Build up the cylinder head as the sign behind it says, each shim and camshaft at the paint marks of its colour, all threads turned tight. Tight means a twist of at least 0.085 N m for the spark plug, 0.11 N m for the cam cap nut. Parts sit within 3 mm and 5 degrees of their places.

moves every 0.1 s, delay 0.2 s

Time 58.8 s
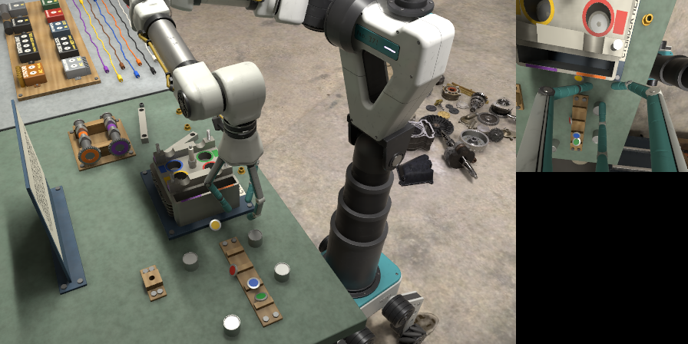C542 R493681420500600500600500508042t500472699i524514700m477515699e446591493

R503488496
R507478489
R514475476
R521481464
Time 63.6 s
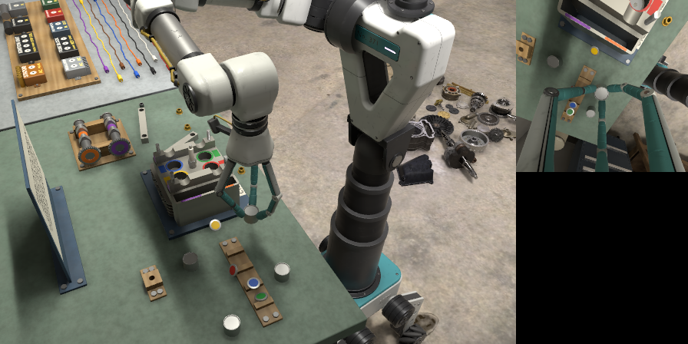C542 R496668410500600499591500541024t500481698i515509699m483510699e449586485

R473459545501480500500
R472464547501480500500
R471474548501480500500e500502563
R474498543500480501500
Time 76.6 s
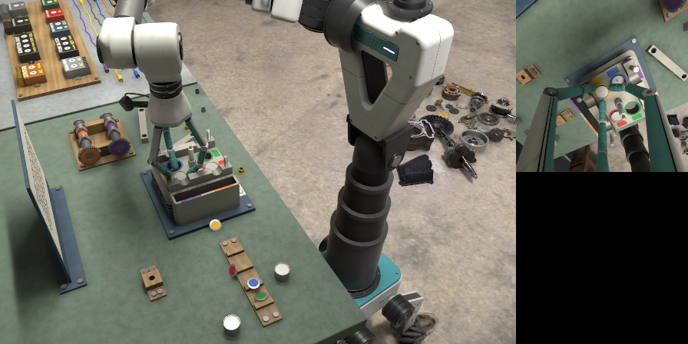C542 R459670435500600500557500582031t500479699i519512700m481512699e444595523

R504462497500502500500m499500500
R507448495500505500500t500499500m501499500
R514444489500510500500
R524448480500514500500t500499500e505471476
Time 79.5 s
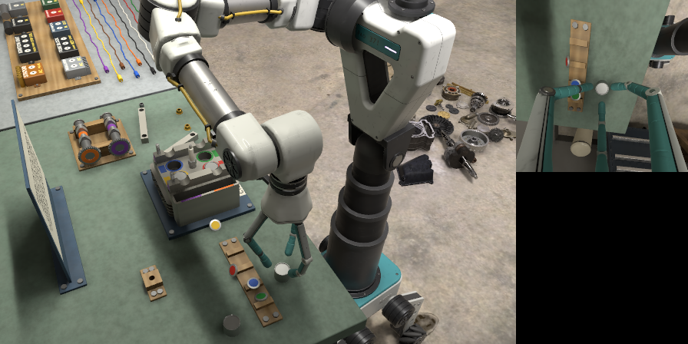C542 R512682385500600500600500508041t500473699i523514699m476513699e461591456

R501513500
R501509500
hold
hold
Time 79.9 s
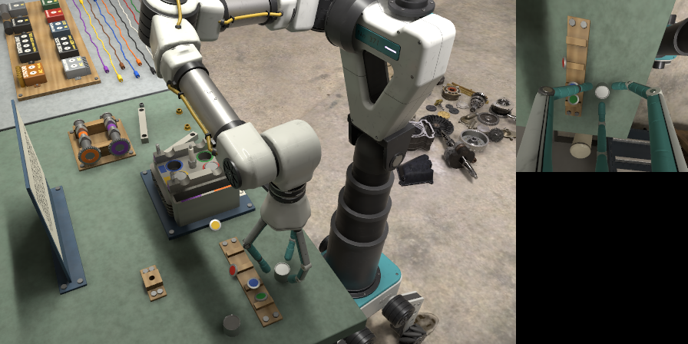C542 R512686385500600500600500508043t500472699i524514700m476514699e461593455

hold
Rt500502500i498498500m502499500
Rt500505500i496497500m504498500
Ri496497500
Rt500504500i496498500m504498500
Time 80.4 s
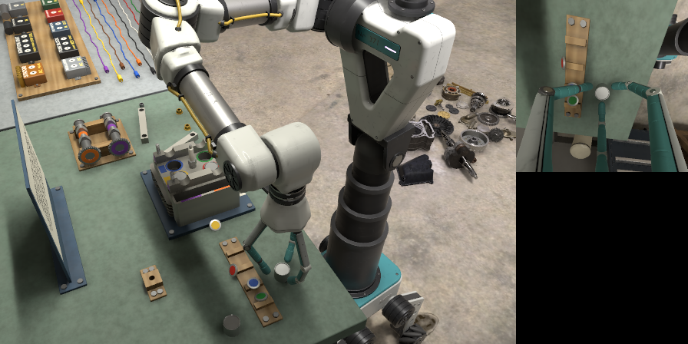C542 R512687385500600500600500508041t500473699i523513700m476513699e461594455

Rt500504500i496498500m504498500
Rt500504500i496498500m504498500
Rt500504500i496498500m504498500
Rt500501500i499500500m500500501
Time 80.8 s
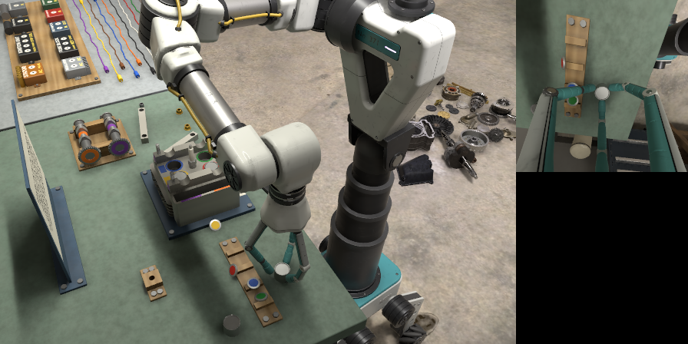C542 R512687385500600500600500508031t500478699i519511700m481511699e461594455

Rt500504499i493496498m506497498
Rt500509497i487492495m513493495
R501497500t500514496i482489493m518489493
R501487501
R499473503m516491494
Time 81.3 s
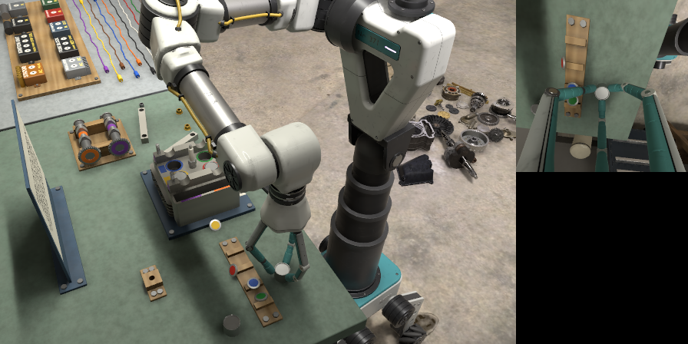C542 R512687385500600500600500508026t500481699i517510700m483510699e461594455

R494459511t500512496
R488451520501501500500
R482452532501502500500
R476457540501503500500e481474548
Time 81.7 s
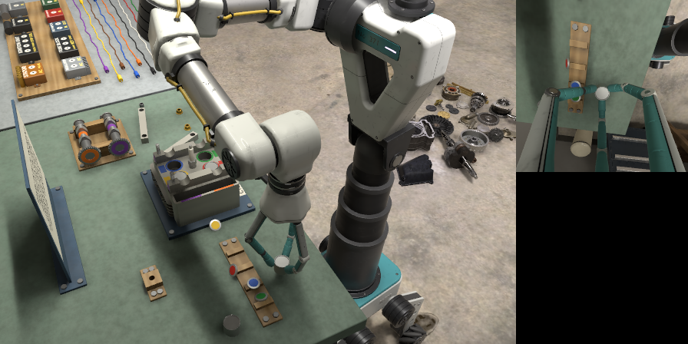C542 R511680387500600500600500508024t500482699i516509699m484509699e460590458

R472466547500504500500e479480556
R470472550500504500500
R469476552501504500500
R469477553501504500500
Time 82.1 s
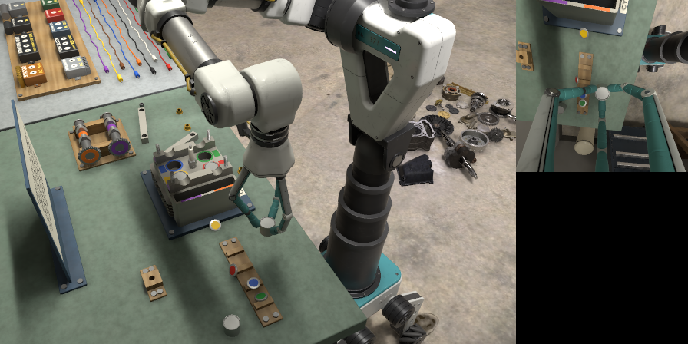C542 R504665399500600500600500505024t500482699i516510699m484510699e455581473

R469478553501503500500
R469479553501503500500
R469479553501503500500
R469480553501504500500
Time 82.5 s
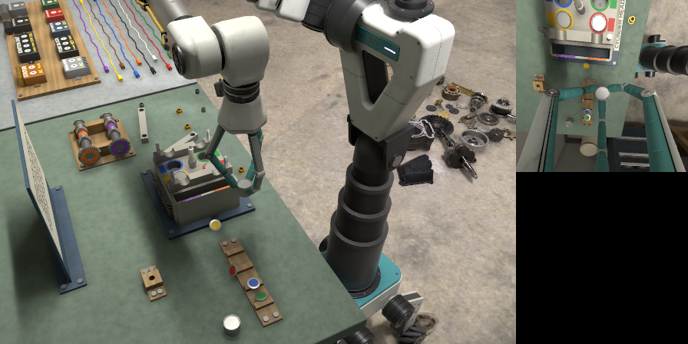C542 R493657417500600499600500500024t500482699i516510699m484510699e449579494

R468482553501504501500e501503570
R468489553501504501500e504508569
R471504549501503501500e505515563
R475519542501503500500e505521555
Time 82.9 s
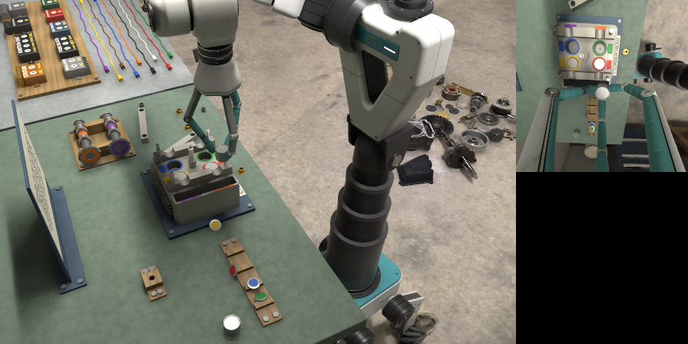C542 R481651435500600500600500496024t500482699i516510699m484510699e447580518

R484531529
R492533515
R498524505
hold
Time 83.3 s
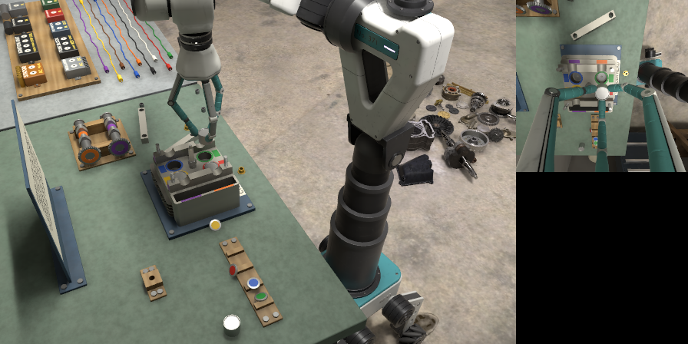C542 R472655451500600500600500492024t500482699i516510699m484510699e449585536

hold
R502500500
hold
hold
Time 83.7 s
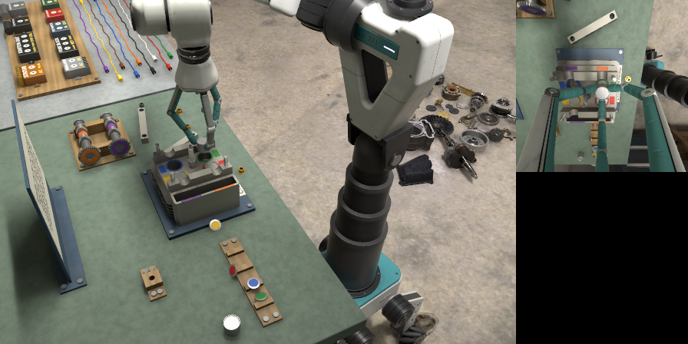C542 R471662452500600500600500492024t500482699i516510699m484510699e449588537

R501501500
R501504500
R501509500
R502513500
R502513500
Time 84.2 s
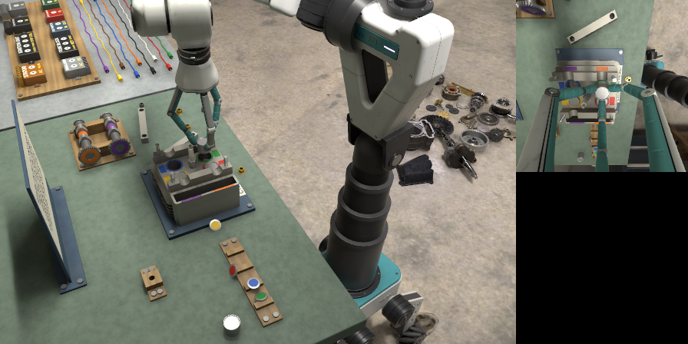C542 R471663452500600500600500492024t500482699i516510699m484510699e449588537

R501511499
R501506499
hold
hold
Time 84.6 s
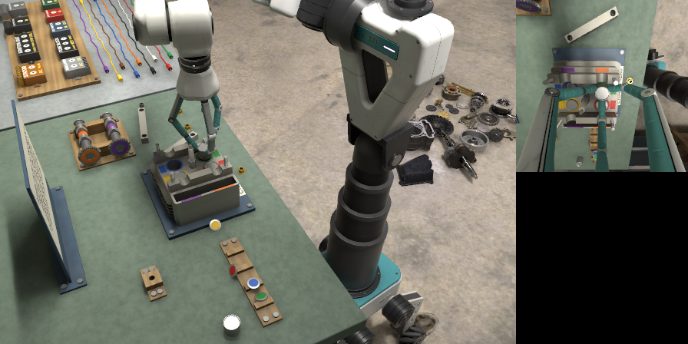C542 R471667452500600500600500492024t500482699i516510699m484510699e448590537

R502499500
hold
hold
R501503500
R501505500
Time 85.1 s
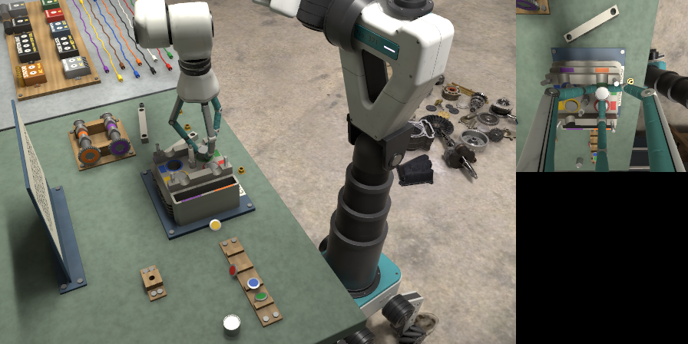C542 R471668452500600500600500492024t500482699i516510699m484510699e448591537

R501505500
hold
Rm517491494
R502500500
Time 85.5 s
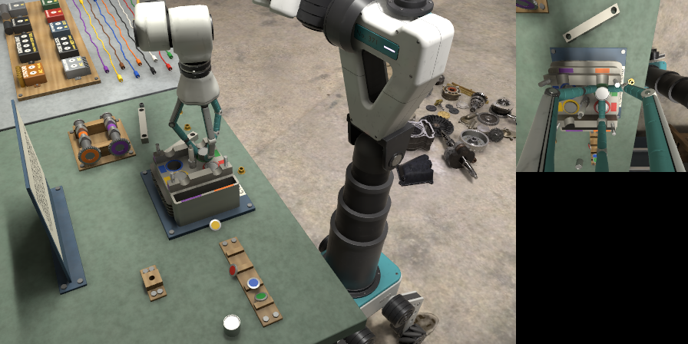C542 R471669452500600500600500492024t500482699i516510699m483509699e448591537

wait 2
Rt500506498i492494497m509496497
Rt500501500i500500501m500500501
Rt500499500i501501500m499500500
Rt500498500i502501500m499501500
Rt500498500i502500499m499501499
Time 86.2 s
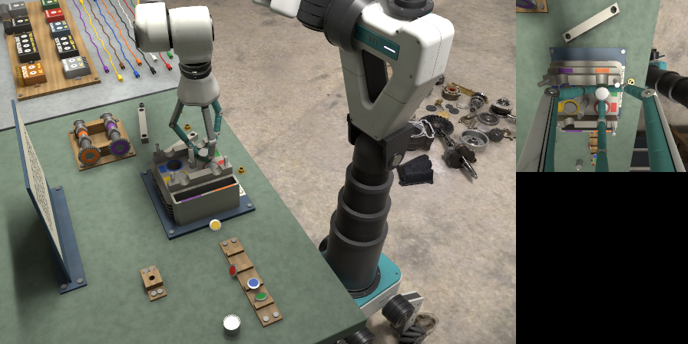C542 R471670452500600500600500492027t500481699i516511700m482510700e448592537

Rt500498500i503500500
hold
hold
R501491500i504500501
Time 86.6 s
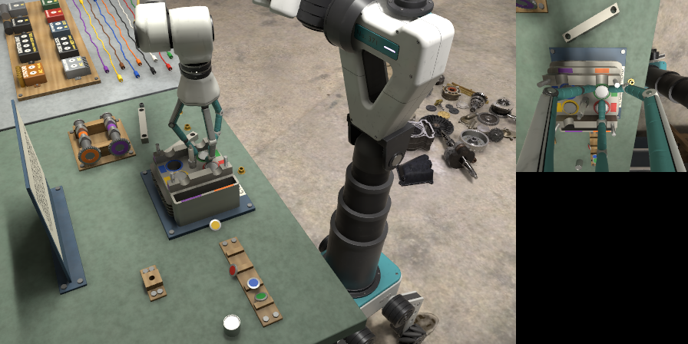C542 R471670452500600500600500492030t500479699i516512699m480511699e448592537

R501478500
R502462497i504500500e504484503
R503448492i501500500e504477499
R505443483t500499500
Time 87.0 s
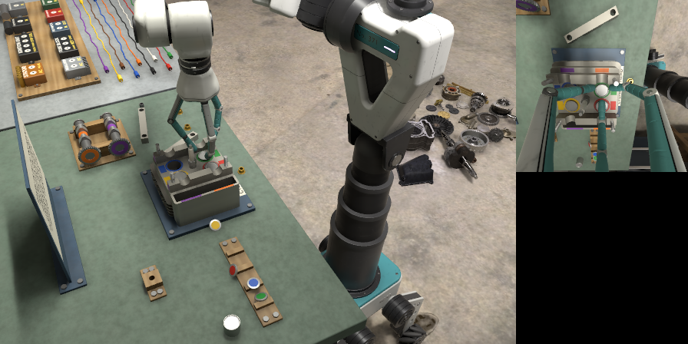C542 R471666452500600500600500492032t500478699i520512700m480511699e448591537

R507445471500501500500
R510459458
R512479447
R514497440t500499501
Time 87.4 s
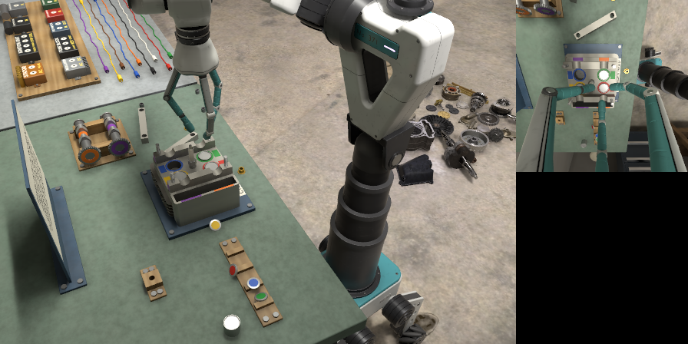C542 R472648446500600500600500491033t500478699i520512700m480511699e449582532

R514511438e498496440
R514518438e501499440
R514521439
R514522438
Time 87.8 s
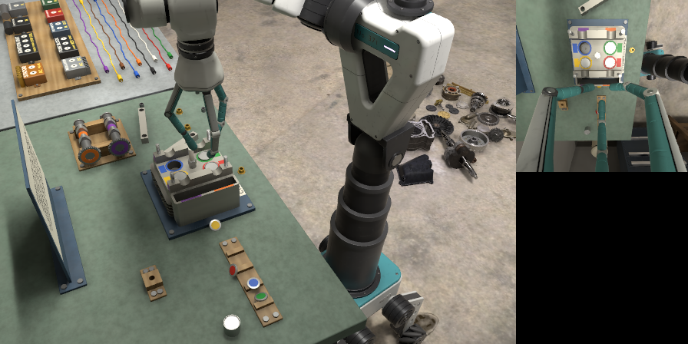C542 R476647426501600501600500491033t500476700i520512700m480511699e448577512

R514522439
R513522439
R514522439
R514522439
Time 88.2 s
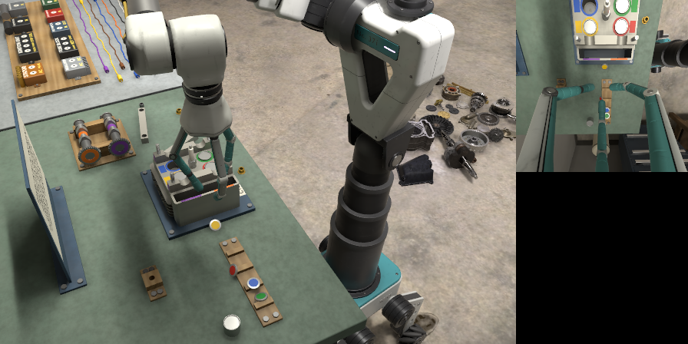C542 R480655405501600501600500491033t500476700i520512700m480511699e450579490

R514522439
R513522439
R514523439
R513526441
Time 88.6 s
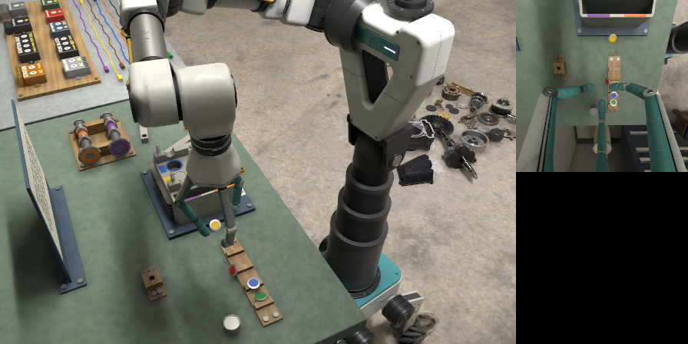C542 R484662384501600501600499491033t500476700i520512700m480511699e455583470

R513530444
R511532453499501501500
R508533466
R505527480
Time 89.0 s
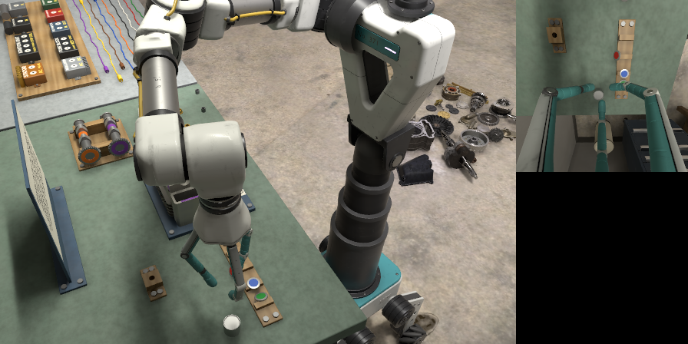C542 R488672364501600501600499491033t500476700i520512700m480511699e465590452

R503517491
hold
hold
hold
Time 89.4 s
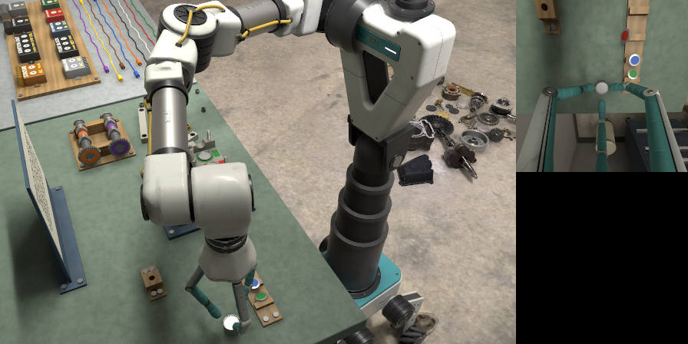C542 R489680357500600501600500490033t500476700i520512700m480511699e470597444

hold
R500501500t500498500i502501500m497502501
R500504500t500496500i504502500m495503501
R500508501
R501511501m498501500
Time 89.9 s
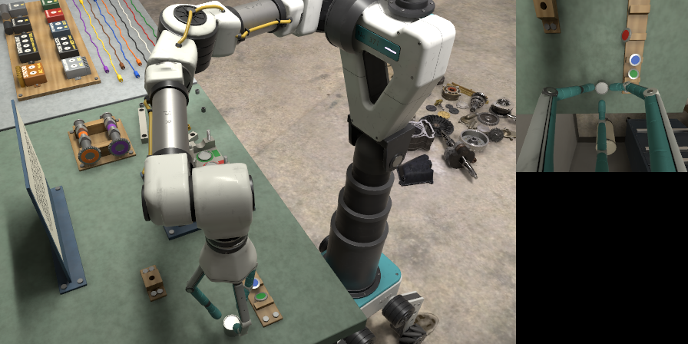C542 R489681357500600500600500490033t500476700i520512700m480511699e470597444

R502513500
R502513500
R501509500
hold
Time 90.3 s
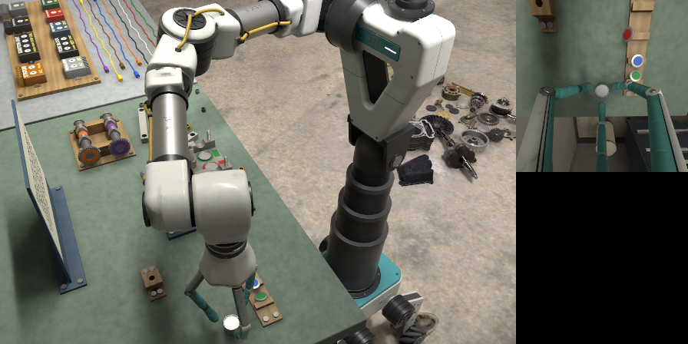C542 R489684357500600500600500490042t500472700i524514700m476514700e470599444

R501501500
hold
hold
Rt500506500i495497500m505497500
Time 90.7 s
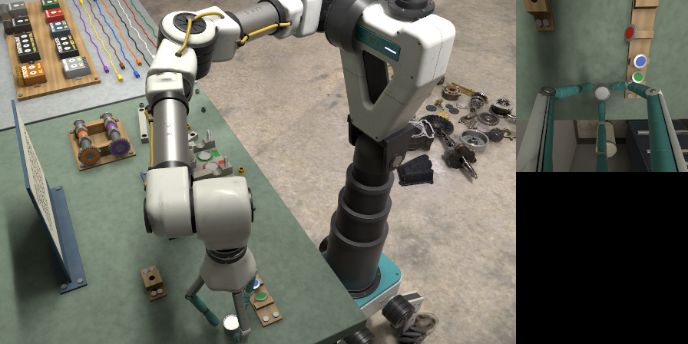C542 R489687357500600500600500490042t500472700i524514700m476514700e470600444

hold
Rt500506500m505497500
Rt500506500i495497500m505497500
Rt500506500i495498500m505497500
Rt500506500i495497500m505497500
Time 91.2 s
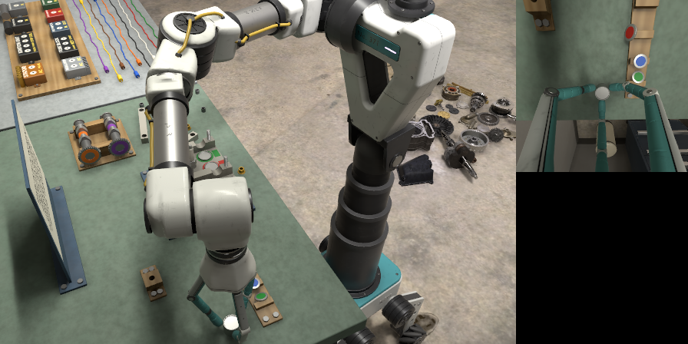C542 R489687357500600500600500490030t500479700i519511700m481511700e470600443

Rt500505498i495497498m506497498
Rt500510496i488493495m512493495
Rt500514494i482489492m519489492
Rt500514495i482489493
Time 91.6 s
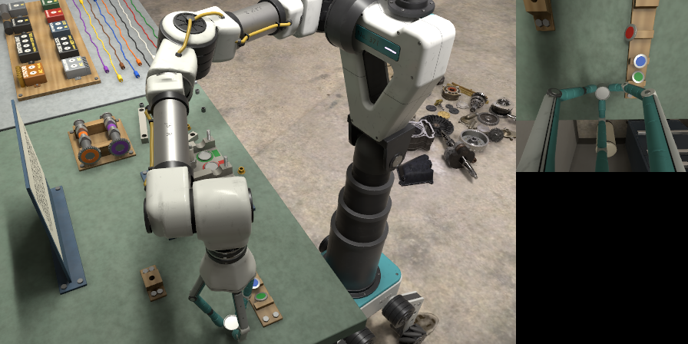C542 R489687357500600500600500490026t500482700i518510700m483510700e470600443

R501492501
R500480504
R496467513
R491459526
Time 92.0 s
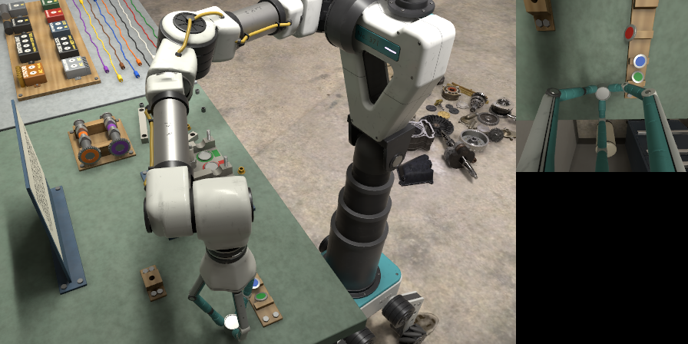C542 R489686357500600500600500490024t500483699i517510699m483510700e470600444

R486459538
R482463548
R480469554e472477549
R479474557
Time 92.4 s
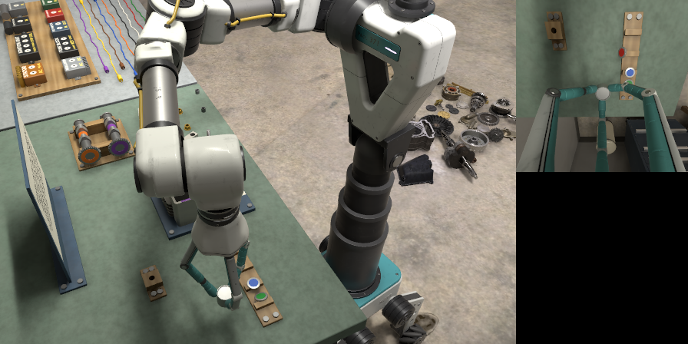C542 R485674366500600500600500490024t500483699i517510699m483510700e465593451

R479477558501499500500
R479478558
R478478558
R478478558t500512496i481490493m519489492
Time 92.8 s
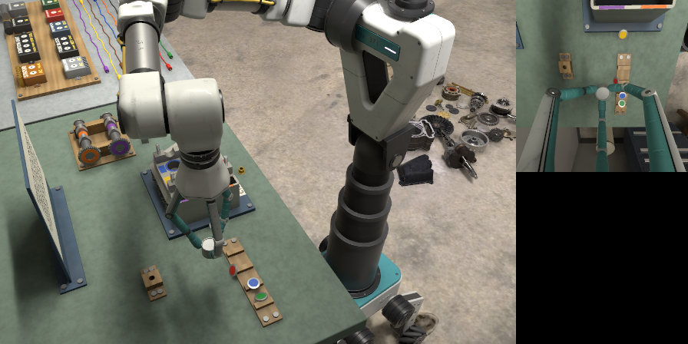C542 R478665386500600499600500491024t500483699i517510699m483510700e455585469

R478478559
R479478558
R479478558
R479479558
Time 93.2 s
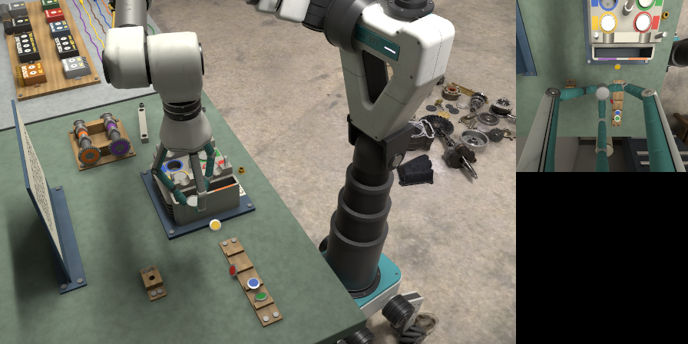C542 R470658406500600500600500491024t500483699i517510699m484510699e449582490

R478481559e499497563
R478484559
R479495557
R481512551
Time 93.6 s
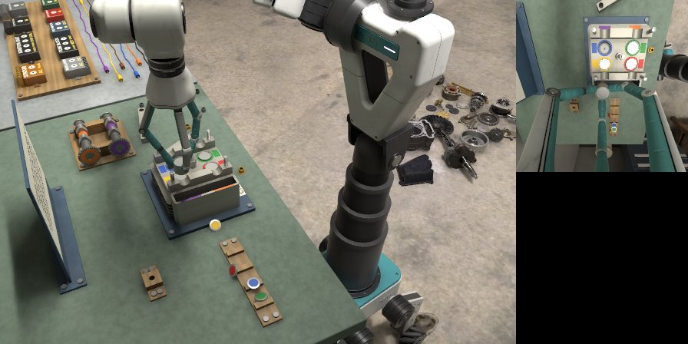C542 R462651426500600500600500491024t500483699i517510699m484510699e447581511

R486526540
R492534524
R497529511500499500500
R500518503
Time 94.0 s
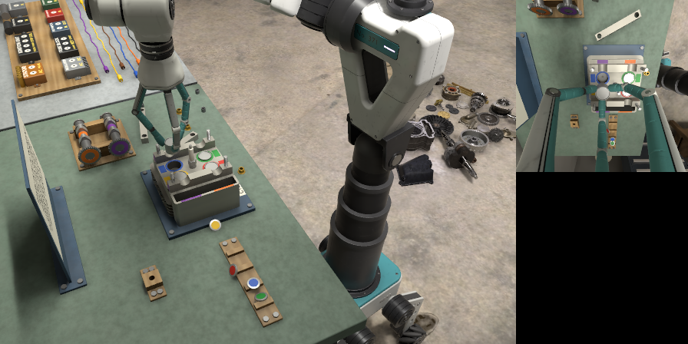C542 R455656443500600500600500491024t500483699i517510699m484510699e448584530

hold
hold
R502499499
hold
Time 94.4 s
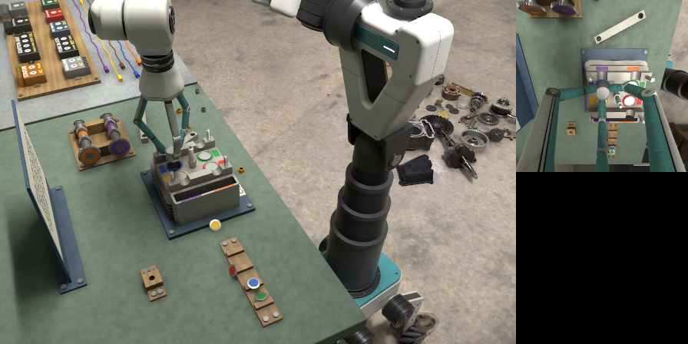C542 R455662445500600500600500492024t500483699i517510699m484510699e448588533

hold
Ri481491493m519490493
R501500500
R501502499
R501506499
R501511499
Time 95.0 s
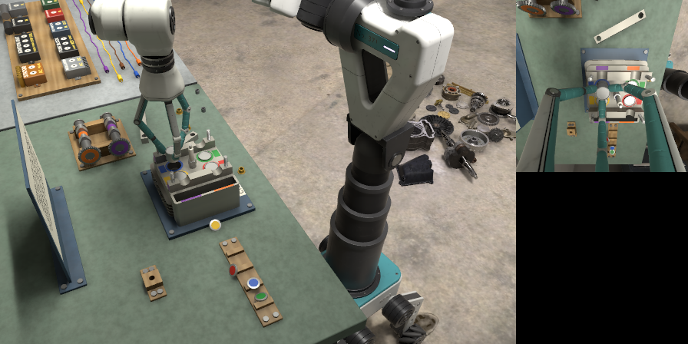C542 R455662444500600500600500492024t500483699i517510699m484510699e448588533

R501514500
R501513500
R501509500
hold
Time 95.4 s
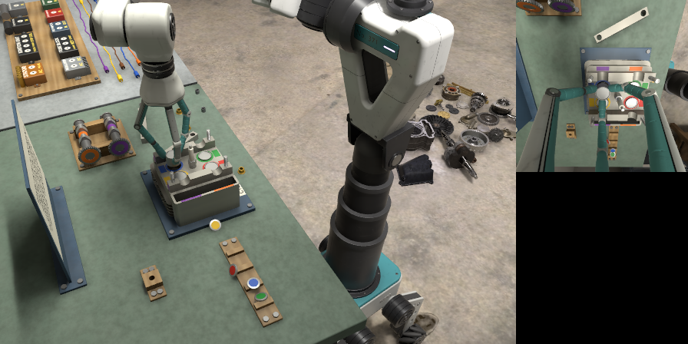C542 R455666444500600500600500492024t500483699i517510699m484510699e447590532

hold
hold
hold
R502502500
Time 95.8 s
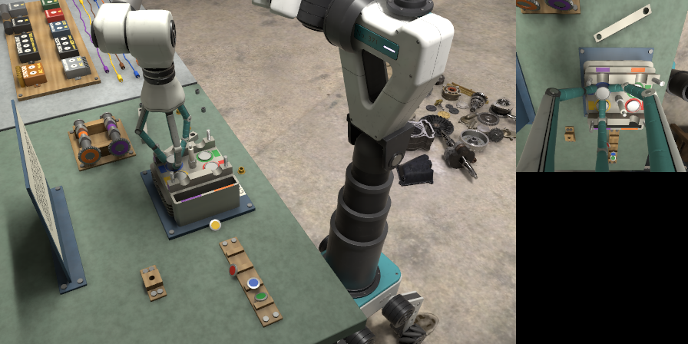C542 R455668444500600500600500492024t500483699i517510699m484510699e447591533

R502505500
R501505500
hold
hold
Rt500511497i482489493
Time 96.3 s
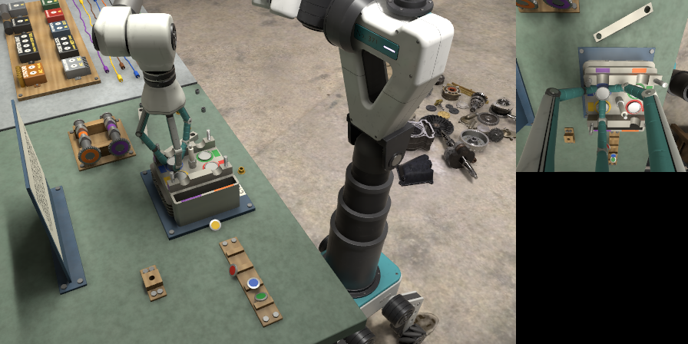C542 R455670444500600500600500492024t500483699i516511699m484510700e447592533

hold
hold
Rt500506499i491494497m510495497
Rt500501500i500501500m500501500
Rt500499500i501501500m499501500
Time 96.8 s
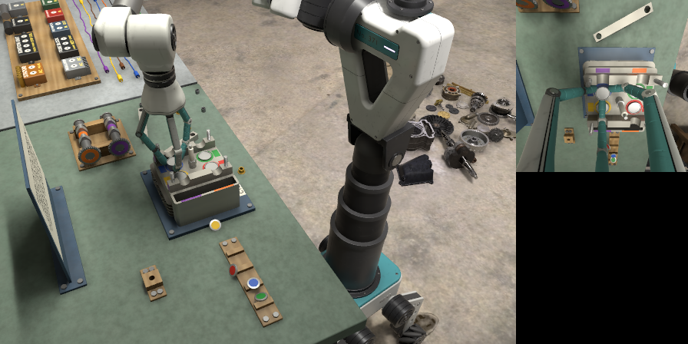C542 R455670444500600500600500492024t500483699i516511699m484510700e447592532

Rt500499499i502501500m499501500
R502499500t500498500i502500500m499501500
Rt500497500i503501500m499501500
Ri504501500m498501499
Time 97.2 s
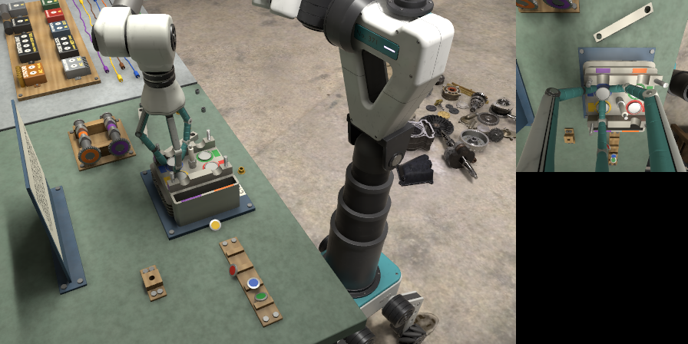C542 R455670444500600500600500492028t500481699i517513699m481511700e447592532

hold
Ri504500501
Ri505500501
R502491499m500500501e502493502
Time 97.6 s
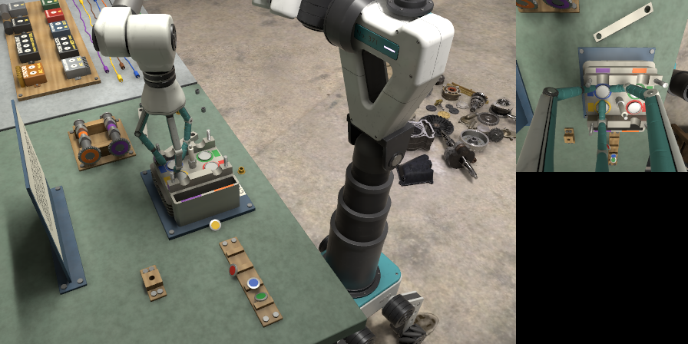C542 R455670444500600500600500492032t500479699i518513699m480512699e447592533

R502476499e503488501
R505460495500493500500
R510447489501481500500t500499500i499499500
R518449479502466501500i498499500
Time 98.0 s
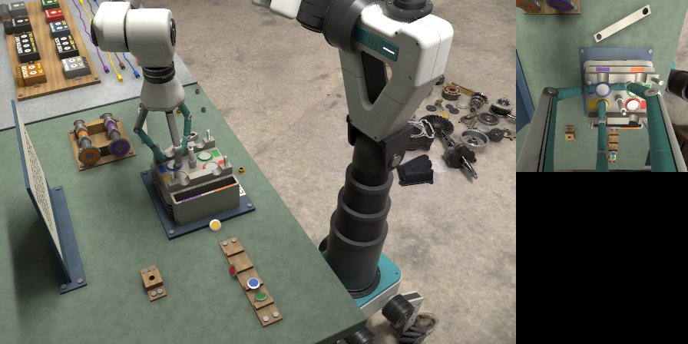C542 R455666444500600500600500492035t500478699i522513700m480512700e447590532

R527458468502453501500t500499500
R535474459503445500500t500499500i499499500
R539491454503440500500e498492444
R540507453503439499500e499499442
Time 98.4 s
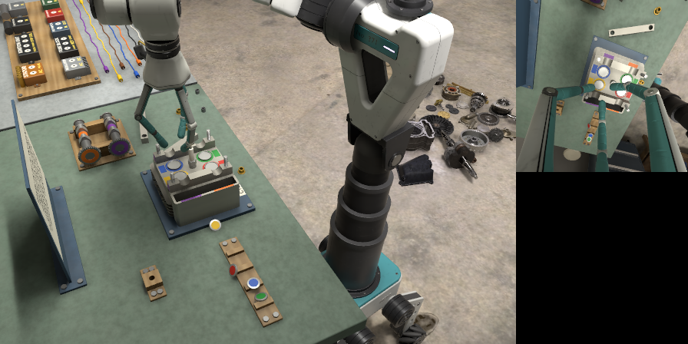C542 R461650437499600501595500532034t500477699i521512700m480512700e447583525

R538521455503438499500
R533533461503439498500
R527544468503439498500
R521552476503439498500
